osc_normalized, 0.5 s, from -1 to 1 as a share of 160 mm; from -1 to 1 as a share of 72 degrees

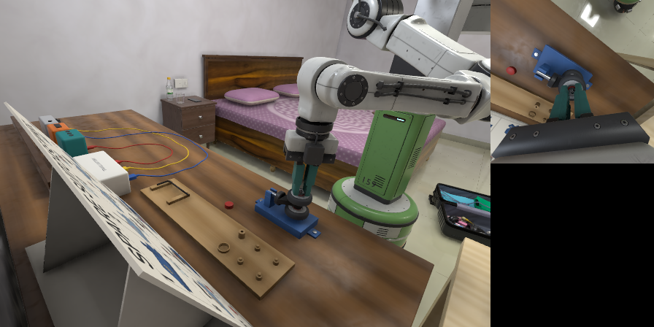R 712 165 94, 0 0 -100, -81 59 0, 14. Camera 1093 461 370, -54 -72 -44, -82 57 7

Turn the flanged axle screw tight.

[-0.002, 0.002, -0.001, 0.003, 0.002, -0.813, 1.00]
